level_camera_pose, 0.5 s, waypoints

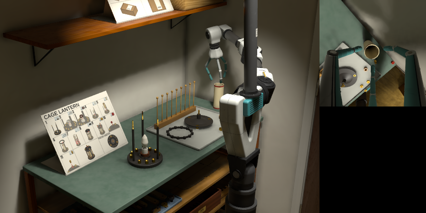R 360 916 2640, 17 98 7, 91 -13 -39, 77, tips 0 -45 200, 39 23 199, -39 23 200. Base. Camera 1108, 0 38 92, 100 0 0
R590729910517598507591487461077t500500500i500500500m500500500 B500500500

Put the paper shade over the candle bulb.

R591739910517598507591487461078
